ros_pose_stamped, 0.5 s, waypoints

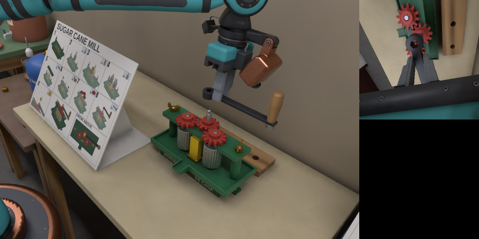R 630 -445 232, -12 -1 -99, 98 17 -12, 18. Base. Camera 172 -875 591, 51 64 -57, 80 -60 4
pose: {position: {x: 0.6303, y: -0.4454, z: 0.2322}, orientation: {x: -0.643, y: -0.764, z: 0.045, w: 0.044}}
gripper: {position: 0.0178}
base: {forward: 0.0000, left: 0.0000, turn_left: 0.000}

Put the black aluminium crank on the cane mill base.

pose: {position: {x: 0.6312, y: -0.4523, z: 0.2056}, orientation: {x: -0.658, y: -0.750, z: 0.044, w: 0.043}}
gripper: {position: 0.0000}
base: {forward: -0.0001, left: -0.0002, turn_left: -0.001}
